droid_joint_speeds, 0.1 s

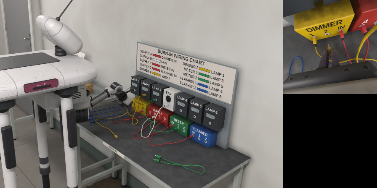R joints -76 60 68 96 -56 -78 -8, 817 284 44, 57 0 -82, 1 -100 1, 10. Torso joints 594. Camera -460 -1277 922, 62 70 -35, 76 -65 4

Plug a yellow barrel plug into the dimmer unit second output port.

[0.01, 0.01, -0.01, -0.01, -0.01, 0.00, 0.01, 1.00, 0.000]
